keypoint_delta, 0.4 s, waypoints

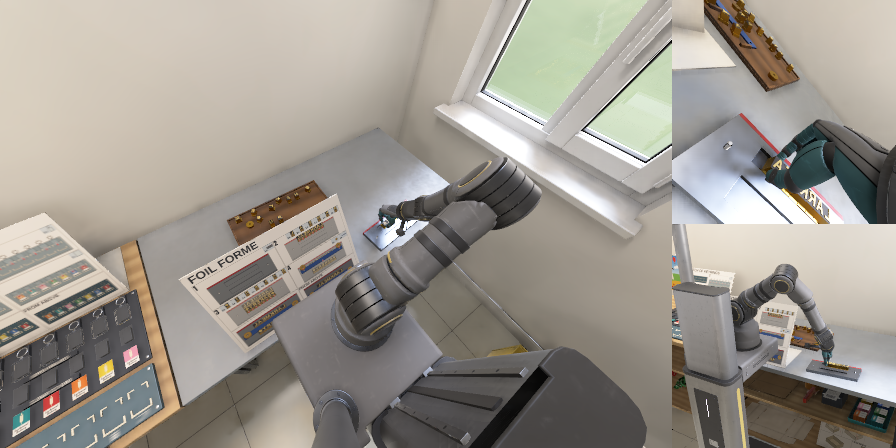R 180 735 472, 1 100 -1, -63 1 77, 7, tips 13 26 105, 13 53 106, 5 37 56. Base. Head -34 58. Camera 766, 0 84 54, 100 0 0

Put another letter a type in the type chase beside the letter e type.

R484470514507499497494499503t500495500i500505500m500500501
